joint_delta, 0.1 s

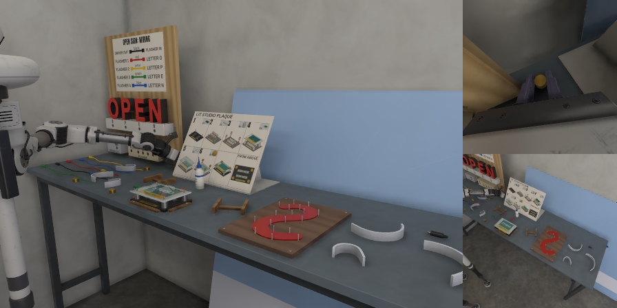R joints -32 95 101 87 -56 -31 132, 959 -205 23, 71 -44 -54, -52 -85 0, 23. Torso joints 522. Base. Camera -463 -1050 406, 90 39 -21, 40 -92 -2

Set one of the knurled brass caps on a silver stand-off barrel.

R461509493557506495493477 B500500500
